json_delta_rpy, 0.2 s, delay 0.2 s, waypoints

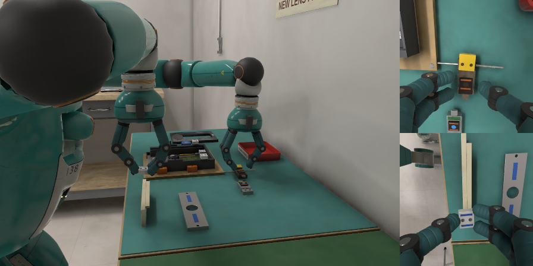R 322 -188 108, 0 -1 -100, 100 8 0, 14, tips 0 -16 145, 12 15 147, -12 15 147. L 560 1 36, -5 0 -100, 100 5 -5, 27, tips 0 23 145, 12 -22 146, -12 -22 146. Base. Camera 372 -767 324, 10 96 -26, 99 -10 0

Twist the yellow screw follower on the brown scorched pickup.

{"right": {"position": {"x": 0.6, "y": -0.5, "z": 0.0}, "rotation": {"roll": 0.2, "pitch": -0.5, "yaw": 0.0}, "grip": 0.00, "thumb": {"thumb_x": 0.0, "thumb_y": 6.5, "thumb_z": -2.6}, "index": {"index_x": 0.0, "index_y": -5.6, "index_z": -2.3}, "middle": {"middle_x": 0.0, "middle_y": -4.6, "middle_z": -1.4}}, "left": {"position": {"x": -1.3, "y": 26.3, "z": 2.0}, "rotation": {"roll": -4.8, "pitch": -1.1, "yaw": 1.0}, "grip": 0.23, "thumb": {"thumb_x": 0.0, "thumb_y": 0.9, "thumb_z": -0.1}, "index": {"index_x": 0.0, "index_y": -0.1, "index_z": -0.1}, "middle": {"middle_x": 0.0, "middle_y": -0.9, "middle_z": 0.0}}, "base": {"forward": -0.7, "left": -0.6, "turn_left": 0.0}}
